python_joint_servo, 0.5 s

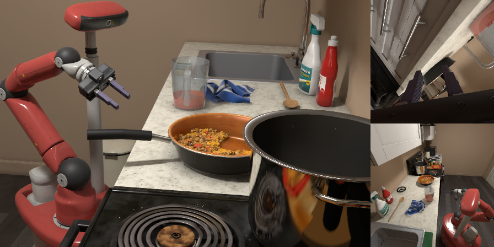R joints -18 -53 -3 122 4 47 25, 282 63 953, 85 32 -42, -9 88 47, 38. Torso joints 190. Camera 1326 -572 1360, -71 60 -37, 64 77 3
arm.servo_j([-0.318, -0.929, -0.051, 2.121, 0.062, 0.818, 0.441])
arm.gripper.move(0.038)
torso.move(0.190)

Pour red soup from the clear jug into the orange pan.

arm.servo_j([-0.295, -0.800, -0.147, 2.029, 0.523, 0.941, 0.941])
